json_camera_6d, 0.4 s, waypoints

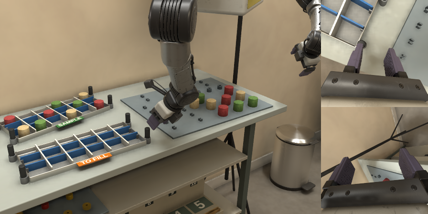R 585 -186 1572, -7 33 94, 23 92 -31, 94. L -9 46 1259, -47 56 68, 64 -32 70, 46. Base. Camera 644, 0 -91 -42
{"right": {"position": [0.585, -0.186, 1.572], "rotation": [0.972, -0.193, 0.135, 0.226, 0.924, -0.309], "gripper": 0.094}, "left": {"position": [-0.009, 0.046, 1.259], "rotation": [-0.612, -0.762, 0.211, 0.639, -0.320, 0.699], "gripper": 0.046}, "base": [0.000, 0.000, 0.000]}

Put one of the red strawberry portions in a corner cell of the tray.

{"right": {"position": [0.585, -0.187, 1.573], "rotation": [0.972, -0.193, 0.135, 0.226, 0.924, -0.309], "gripper": 0.094}, "left": {"position": [0.120, 0.004, 1.347], "rotation": [-0.808, -0.476, 0.348, 0.539, -0.358, 0.763], "gripper": 0.046}, "base": [0.000, 0.000, 0.000]}
